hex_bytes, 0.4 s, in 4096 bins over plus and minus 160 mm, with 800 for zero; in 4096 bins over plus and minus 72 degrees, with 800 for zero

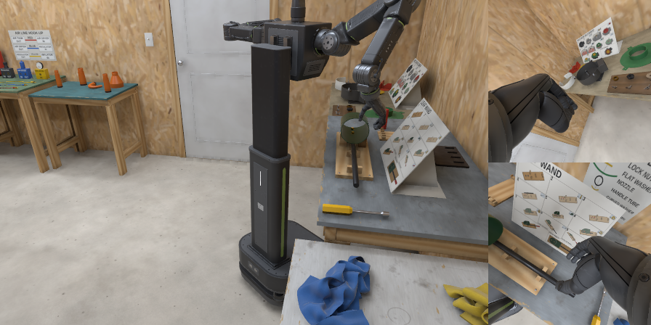R 450 454 1269, -27 90 34, 93 33 -15, 46, tips 12 10 104, 18 69 106, 4 69 105, -10 69 102, -23 70 92. L 309 344 2298, 17 98 13, -79 21 -57, 0, tips 17 -37 68, 15 -38 104, 5 -36 63, -9 -34 55, -19 -32 50. Base. Camera 1595, -1 43 90, 100 3 0

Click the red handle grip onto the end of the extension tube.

90687BC777EA7D253761980080080080080080080080080080080080080081B8018078057FA800800800FFF800800800800800800800800800800800800800800800800800800
